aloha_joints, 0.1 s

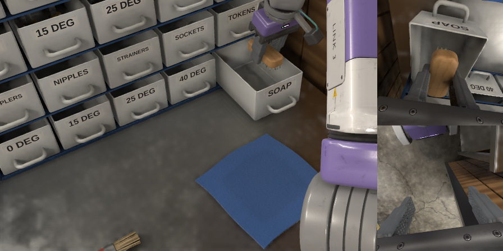R joints -41 34 -1 106 -18 54 52, 356 70 210, 0 0 -100, 0 100 0, 94. L joints 33 28 -35 89 -4 34 33, 267 664 135, -1 29 -96, -100 0 1, 35. Torso joints 301. Camera -236 20 729, 30 64 -71, 87 -49 -7
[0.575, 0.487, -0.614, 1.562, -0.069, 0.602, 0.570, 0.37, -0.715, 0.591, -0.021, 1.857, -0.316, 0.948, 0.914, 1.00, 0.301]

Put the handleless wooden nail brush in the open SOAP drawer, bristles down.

[0.609, 0.509, -0.586, 1.561, -0.044, 0.571, 0.544, 0.00, -0.716, 0.592, -0.020, 1.855, -0.315, 0.949, 0.915, 1.00, 0.301]
